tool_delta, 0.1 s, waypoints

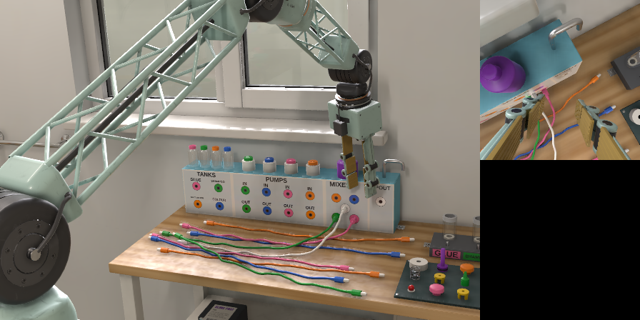R 294 595 1661, 11 98 17, 53 9 -84, 60. Camera 761, -2 29 96, 100 6 0

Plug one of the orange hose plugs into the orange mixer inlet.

R505512502499501517500
